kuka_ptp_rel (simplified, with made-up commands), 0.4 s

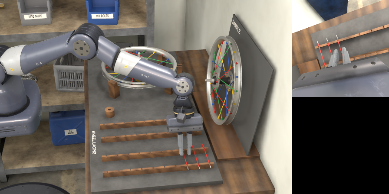R joints 25 73 31 -21 69 75, 654 -356 68, -2 -36 -93, -100 6 0, 14. Torso joints 542. Base. Camera 334 -1432 1036, 14 82 -56, 98 -17 0

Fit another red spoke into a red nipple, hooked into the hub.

PTP_REL {A1 -0.08, A2 0.98, A3 0.84, A4 -0.60, A5 -2.16, A6 0.55}
